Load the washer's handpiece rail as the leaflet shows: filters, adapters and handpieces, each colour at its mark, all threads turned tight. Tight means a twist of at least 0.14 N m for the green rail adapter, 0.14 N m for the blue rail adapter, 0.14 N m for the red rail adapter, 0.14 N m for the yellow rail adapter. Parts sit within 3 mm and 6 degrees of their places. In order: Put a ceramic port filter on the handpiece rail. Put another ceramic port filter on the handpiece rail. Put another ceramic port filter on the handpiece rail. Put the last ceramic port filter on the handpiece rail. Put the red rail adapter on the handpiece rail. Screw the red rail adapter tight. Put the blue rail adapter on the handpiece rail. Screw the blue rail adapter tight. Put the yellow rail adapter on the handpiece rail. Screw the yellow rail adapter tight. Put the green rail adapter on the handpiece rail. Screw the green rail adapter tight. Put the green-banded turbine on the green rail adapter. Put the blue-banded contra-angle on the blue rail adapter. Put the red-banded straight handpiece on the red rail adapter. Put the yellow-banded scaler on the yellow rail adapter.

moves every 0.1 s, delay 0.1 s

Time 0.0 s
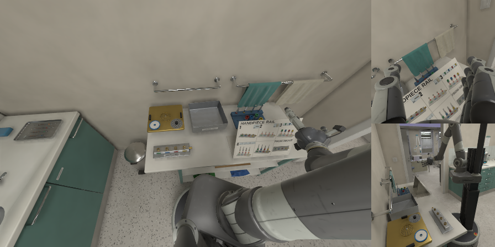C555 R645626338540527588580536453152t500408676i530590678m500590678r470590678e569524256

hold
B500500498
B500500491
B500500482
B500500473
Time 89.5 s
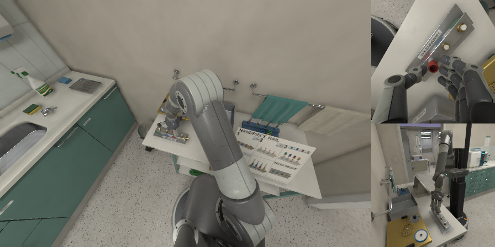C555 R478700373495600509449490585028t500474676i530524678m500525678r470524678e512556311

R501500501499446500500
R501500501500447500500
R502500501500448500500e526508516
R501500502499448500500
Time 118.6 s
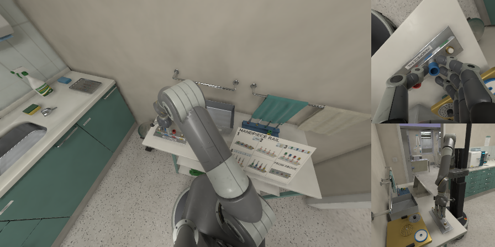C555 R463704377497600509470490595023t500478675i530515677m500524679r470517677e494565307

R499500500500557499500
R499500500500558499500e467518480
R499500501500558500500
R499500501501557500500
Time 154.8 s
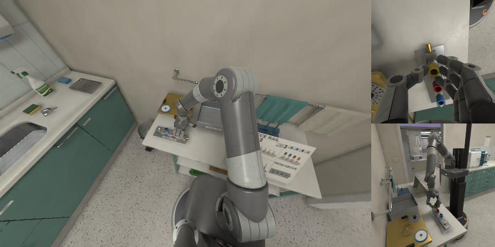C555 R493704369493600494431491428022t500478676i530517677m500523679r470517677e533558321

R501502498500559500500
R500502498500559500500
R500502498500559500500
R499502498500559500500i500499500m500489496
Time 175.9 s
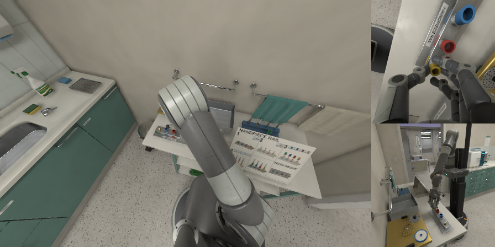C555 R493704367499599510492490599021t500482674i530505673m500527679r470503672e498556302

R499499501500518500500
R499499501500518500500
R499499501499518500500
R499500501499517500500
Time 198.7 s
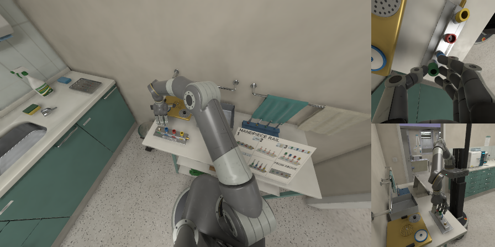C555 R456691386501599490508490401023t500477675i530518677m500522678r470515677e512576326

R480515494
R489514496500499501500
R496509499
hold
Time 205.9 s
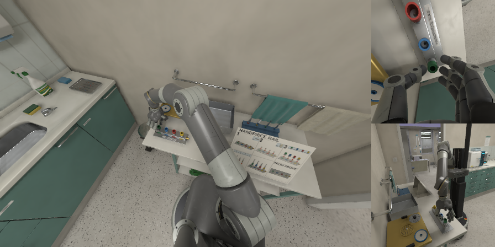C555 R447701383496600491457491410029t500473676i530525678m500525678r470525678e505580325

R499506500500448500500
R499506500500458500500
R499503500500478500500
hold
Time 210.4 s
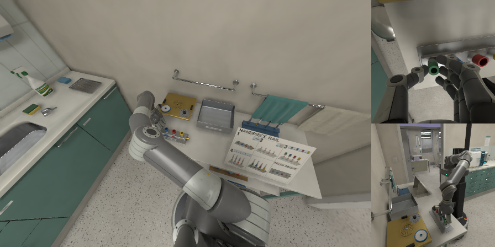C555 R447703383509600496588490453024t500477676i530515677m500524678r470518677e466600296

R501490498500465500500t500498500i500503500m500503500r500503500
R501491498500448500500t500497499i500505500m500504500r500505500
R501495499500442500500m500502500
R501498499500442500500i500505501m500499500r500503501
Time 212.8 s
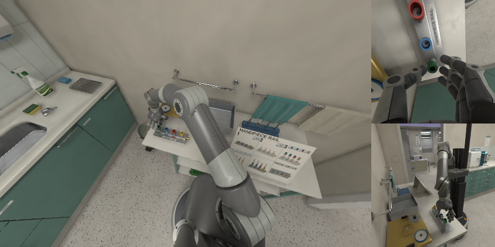C555 R447701383497600491463491408029t500473676i530525678m500525678r470525678e505580325

R499506501500449500500
R499505500500464500500
R500502500500485500500
hold
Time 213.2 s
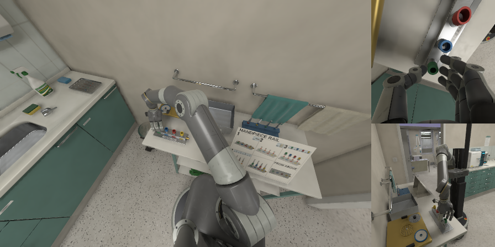C555 R447703383502600491515491402029t500473676i530525678m500525678r470525678e505585327

R500500499
hold
hold
R500501500t500504501i500495500m500494500r500496501
R500502501
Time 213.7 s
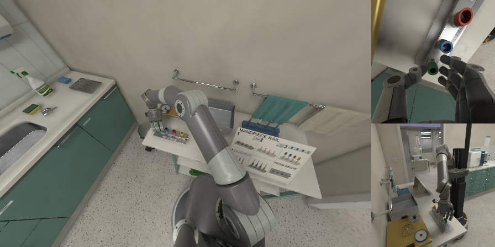C555 R447703383502600491514491401029t500473676i530525678m500525678r470525678e505585327

Rt500505500i500495500r500495500
Rt500502499i500499499m500498499r500499499
R500500500500502500500t500504498i500499499m500496498r500499499
R500501500500507500500t500507497i500498499m500494498r500498499
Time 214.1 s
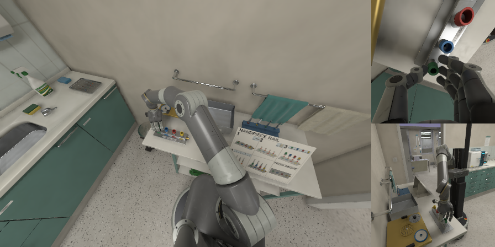C555 R447703383502600491514491401024t500476676i530520678m500523679r470520678e505585327

R501500500500525500500e497494496
R502500499500544500500t500508497i500497499m500492498r500497499
R502500499500552500500t500507498
R502499499500552500500
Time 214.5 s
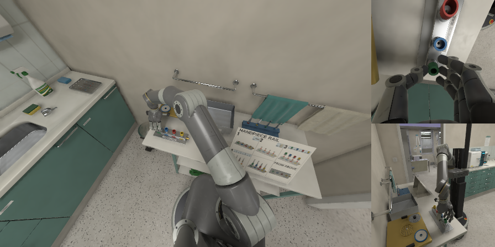C555 R447704383497600491468491406022t500477675i530518677m500523678r470518677e504582325

R502500498500552500500
R502500498501553500500r500499500
R501499498501553500500i500499500
R501500498500553500500e485488483
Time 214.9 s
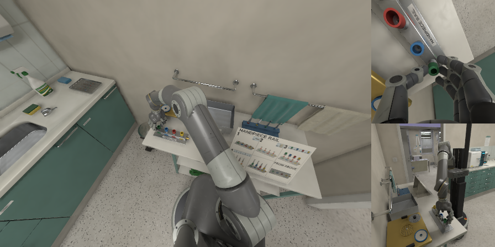C555 R448704383492600496410491458022t500478675i530517677m500523679r470517677e501576321

R501500498500553500500
R500500497500552500500
R500500497500552500500m500490497r500499500
R500500498500552500500
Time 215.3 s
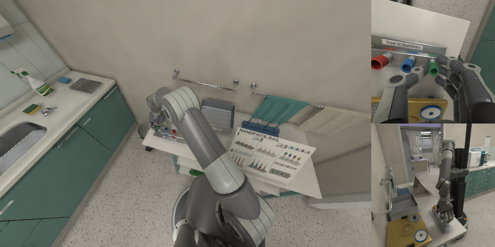C555 R448704383491600502404491527022t500478675i530516677m500524679r470517677e495574315

R499500498500552500500
R499500498500553499500e471506476
R499500498500553499500
R499500498501553499500
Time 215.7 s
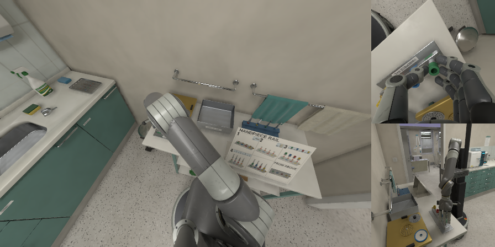C555 R447704382497600508462491592022t500478675i530516677m500524679r470516677e482576304

R499500499501554500500
R499500499500555500500
R499500500500555500500
R499500500500555500500e481525489
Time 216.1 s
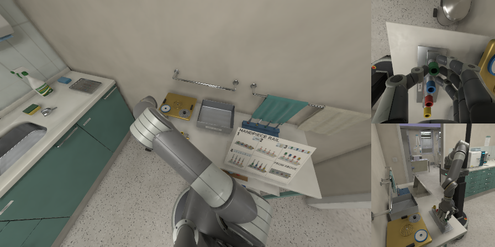C555 R447704382504600509543490590022t500478675i530516677m500524679r470516677e473583297

R500500500500556500500
R500500501500558500500
R500500501500558500500
R500500501500558500500
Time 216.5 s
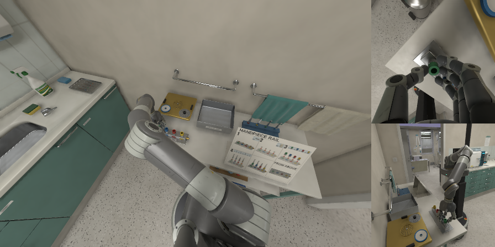C555 R447704382509600504593491535022t500478675i530516677m500524679r470516677e468591295

R501500501500557500500
R501500500500542500500
R501500500500519500500
hold
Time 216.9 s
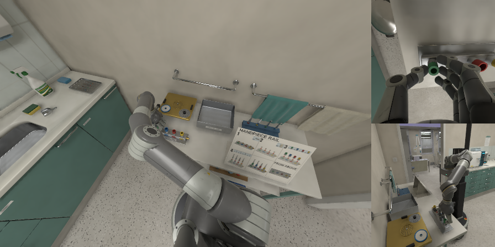C555 R447704383509600496589490456022t500478675i530516677m500523679r470516677e466600297

hold
R501497499t500505499m500493498
R501493498500495500500t500501500m500498500e498497497
R501491498500476500500t500499500i500501500m500501500r500501500
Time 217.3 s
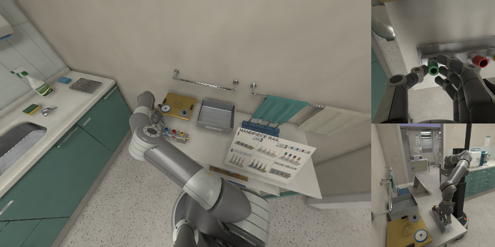C555 R447704383509600496589490455023t500477676i530516677m500523679r470516677e466600297

R500489498500455500500t500499499i500503500m500503500r500503500
R500493498500446500500t500498499i500504500m500504500r500504500
R501498499500445500500i500505501m500503500r500506501
R501500499500445500500t500497500i500505501m500501499r500506501
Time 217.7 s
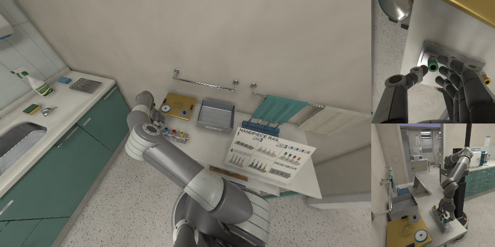C555 R447700382509600502597490520028t500475675i530519677m500526679r470519677e468590295

R501499499500445500500i500505501r500505501e509479501
R501499499500445499500
R501500499500445499500m500499500r500502500
R502499499500444500500
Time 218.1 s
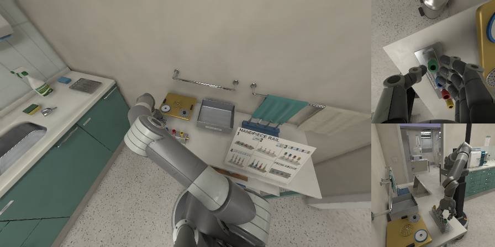C555 R447700382505599509549490586030t500473676i530524678m500526678r470524678e474580297

R502499500499445500500r500501500
R502499500499446500500i500501500
R501500500500447500500
R501500500500448500500
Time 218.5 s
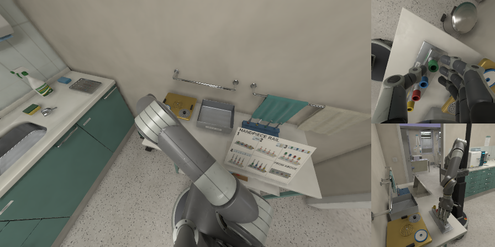C555 R448700382498600509468491594029t500473676i530525678m500525678r470525678e484572304

R502499500499448500500e523495520
R502499502499447500500
R501500502499447500500
R501500501499448500500
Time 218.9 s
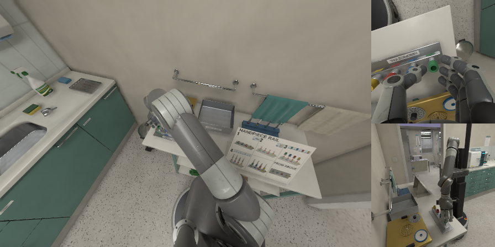C555 R448700382492600504410491542029t500473676i530525678m500525678r470525678e494572313

R500500501500448500500
R500500501500447501500
R500500501499447500500e512511514
R500501502499448500500
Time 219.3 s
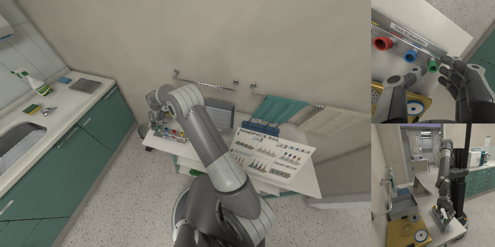C555 R448700383491600497407491464029t500473676i530525678m500525678r470525678e502575320

R498503501500448500500
R500505501500448500500
R500506500500447500500
R499506500500456500500
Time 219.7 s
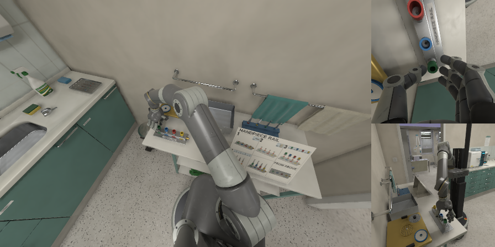C555 R448702383497600492462491408029t500473676i530525678m500525678r470525678e505582326

R499503500500477500500
R500501500500494500500
hold
R500500499500500500500
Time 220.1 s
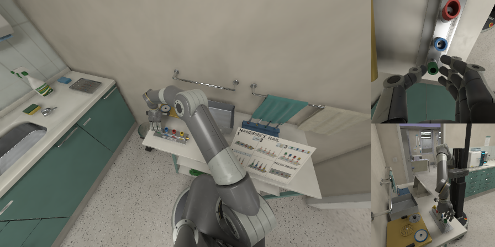C555 R447703383499600491492491401029t500473676i530525678m500525678r470525678e505584326

hold
R500500500t500506500i500494500m500493500r500494500
R500502501t500511500i500489500m500488500r500489500
R500504501t500511500i500489500r500489500
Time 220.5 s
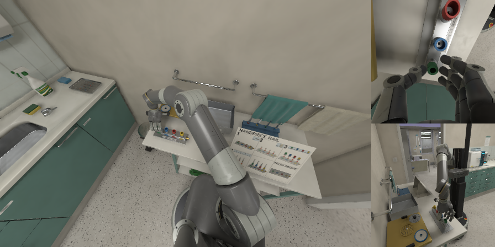C555 R447703383499600491492491401028t500473676i530524678m500524678r470524678e505584326

Rt500506498i500500499m500496498r500499499
R501503499500501500500t500514492i500498497m500489494r500498497
R501503499500503500500t500524487i500494495m500483492r500494495
R501502499500511500500
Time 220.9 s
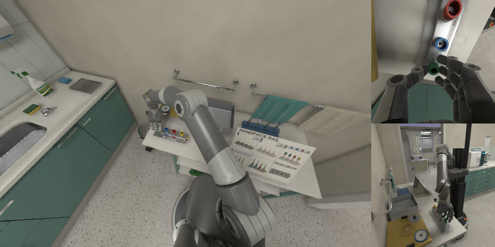C555 R447704384499600491491491401022t500479675i530516676m500524678r470516676e505584326

R501501498499528500500t500523490i500492498m500479493r500492498
R502501497499542500500i500496500m500478493e495491493
R502501497500549500500t500521491r500497500
R502500497500551500500t500521491i500498500m500476492
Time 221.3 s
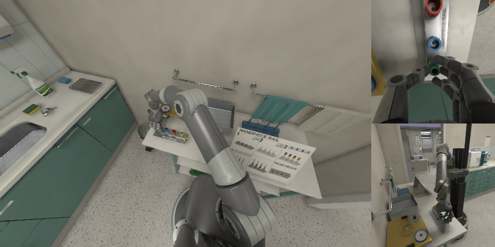C555 R448704384495600492447491416021t500482674i530508673m500526678r470507673e503581324

R501500496500552500500m500475492r500499500
R501501496500552500500t500522491
R500501496500551500500
R500501496500551499500
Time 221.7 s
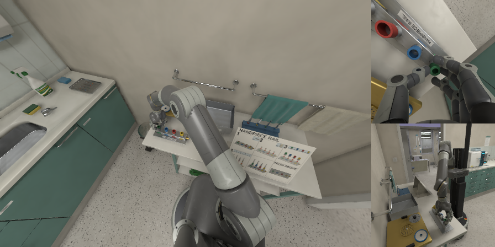C555 R448704383491600497406490468021t500482674i530507673m500526679r470507673e501576321

R499501496500552499500i500499500m500473491r500499500
R498501497500552500500e475496478
R498501497500552500500
R498501497500551499500
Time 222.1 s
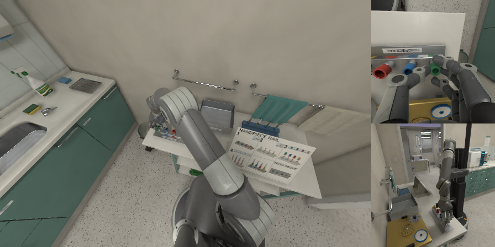C555 R448704382492600505415490552021t500483674i530506673m500526679r470506673e490573311

R497501498500551499500t500522490i500499500m500471490r500499500
R498501499500544500500
R499501500500524500500
hold
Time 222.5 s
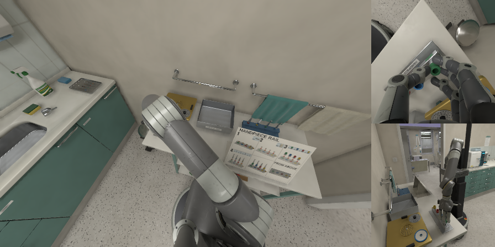C555 R448704382496600509463490592021t500483674i530505673m500527679r470505673e483574305

R500501500
hold
R500501500500503499500
R500501500500510500500
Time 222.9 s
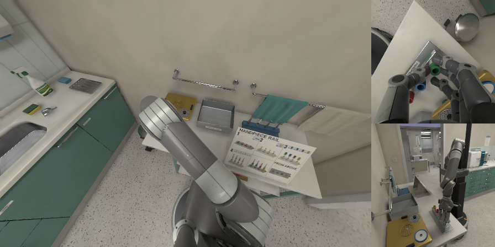C555 R448704381497600509469490595021t500483674i530505673m500527679r470505673e482575303

R499501500500516500500
R499501500499518500500
R499501501499518500500
R500501501500518500500
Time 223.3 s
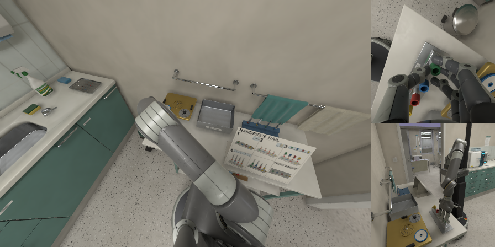C555 R447704381499600510491490599021t500483674i530505673m500527679r470505673e479577301

R500501501500518500500
R500501501500518500500
R500501501499519500500t500521491m500470489r500499500
R498500501499519500500
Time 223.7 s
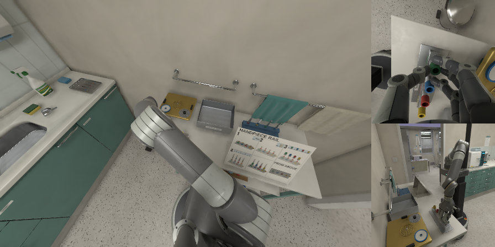C555 R447704381502600510517490598021t500483674i530505673m500527680r470505673e475579299

R498500501500518500500
R498500502500518500500i500499500m500468489e490511494
R499500502500518500500
R499500501500518500500
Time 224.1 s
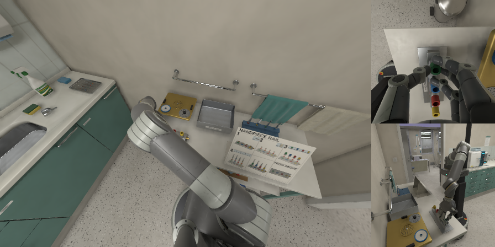C555 R447704381504600508543491590020t500483675i530505673m500527680r470504673e472583297

R500501501500519500500
R499500502500519500500t500519492m500468488
R498500503501518500500
R498500503501518500500
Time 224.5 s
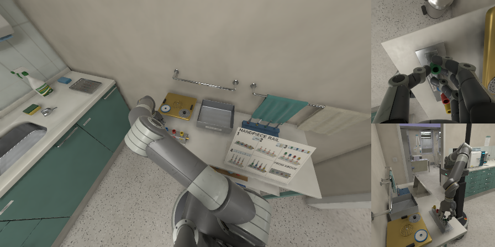C555 R447704381506600507563491577020t500483675i530504673m500527680r470504673e470586296

R498500503500518500500t500517492i500501500m500470488r500501500
R498500504500519500500t500517493
R498500504501517500500
R498500505501511501500m500471489
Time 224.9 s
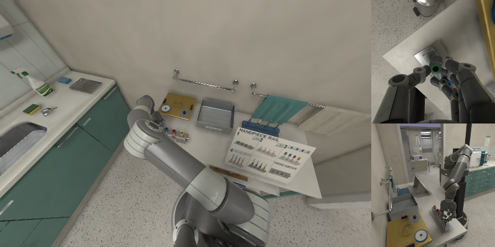C555 R446704381509600505583490555019t500483675i530505673m500526680r470504673e468590295

R498500505501507501500m500470488
R499500505500507500500
R499500505500507500500
R499500505501506500500
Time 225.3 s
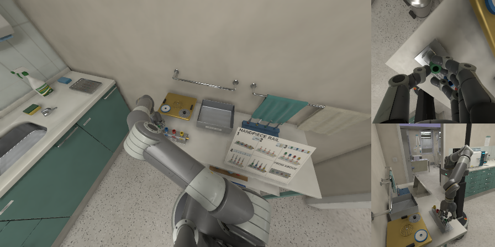C555 R446704381509600504588490546019t500484675i530505673m500526680r470505673e467591295

R499500504501505500500
hold
hold
R500499505t500513494m500478492
